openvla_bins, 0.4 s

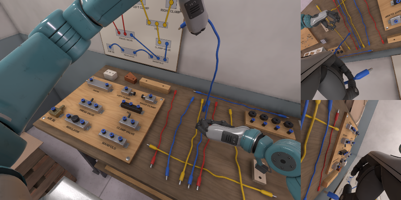R 212 75 516, 3 -33 94, -100 -2 2, 14, tips 18 26 106, 17 68 108, 6 43 74. L 129 -242 424, 29 -44 85, -46 -84 -28, 0, tips 18 -39 105, 19 -52 108, 6 -45 62. Base. Head 25 46. Camera 585, 0 -70 -72

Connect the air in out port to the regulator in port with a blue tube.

134 94 163 140 127 128 39 128 128 128 128 128 128 128 128 128 128 128 128 128 128 128 0 128 128 128 128 128 128 128 128 128 128 128 128 128 128
